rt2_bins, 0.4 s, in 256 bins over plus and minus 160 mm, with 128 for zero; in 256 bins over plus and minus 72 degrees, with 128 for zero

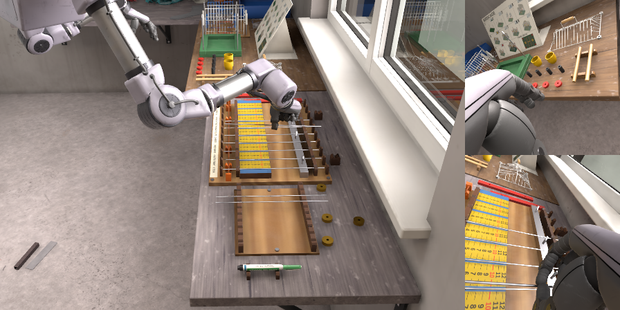R 500 -367 97, 0 19 -98, 92 38 7, 0, tips 15 39 108, 21 50 110, 5 44 67, -12 41 60, -27 38 55. L 487 386 190, 0 0 -100, -100 0 0, 96, tips 15 12 123, 26 -105 124, 5 -106 125, -16 -106 122, -40 -102 103. Base. Camera -363 -1188 743, 54 65 -53, 76 -65 -1

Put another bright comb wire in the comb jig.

0 182 192 123 124 130 127 255 128 128 128 128 128 128 128 128 128 128 128 128 128 128 128 128 128 128 128 128 128 0 128 128 128 128 128 128 128 128 128 128 128 128 128 128 128 128 128 128
